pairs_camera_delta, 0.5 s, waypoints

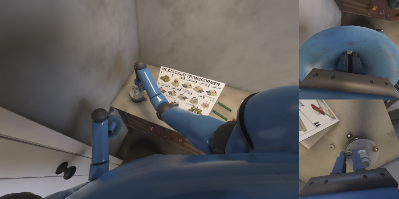R -55 -79 876, 0 54 84, -76 55 -36, 22. L -249 201 757, 0 54 84, 92 34 -22, 13. Base. Head -17 57. Camera 798, 0 -54 -84

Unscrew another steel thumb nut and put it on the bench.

R: position x=+0 y=-1 z=+0 rotation rx=-0.1 ry=-36.9 rz=-57.3 grip=-22 | L: position x=+0 y=+0 z=+0 grip=+5 | base forward=+0 left=+0 turn_left=+0.0
